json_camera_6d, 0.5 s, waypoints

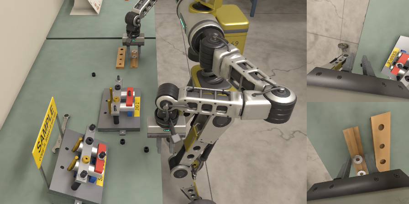R -102 -247 1680, -1 76 65, -100 1 -2, 42. L 37 146 988, -1 76 65, -100 1 -2, 26. Base. Camera 924, 0 -76 -65
{"right": {"position": [-0.102, -0.247, 1.680], "rotation": [0.018, 0.650, -0.760, -1.000, 0.007, -0.017], "gripper": 0.042}, "left": {"position": [0.037, 0.146, 0.988], "rotation": [0.018, 0.647, -0.762, -1.000, 0.008, -0.017], "gripper": 0.026}, "base": [0.000, 0.000, 0.000]}

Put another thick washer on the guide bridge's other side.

{"right": {"position": [-0.103, -0.263, 1.662], "rotation": [0.018, 0.650, -0.760, -1.000, 0.007, -0.018], "gripper": 0.017}, "left": {"position": [0.037, 0.146, 0.988], "rotation": [0.018, 0.647, -0.762, -1.000, 0.008, -0.017], "gripper": 0.026}, "base": [0.000, 0.000, 0.000]}
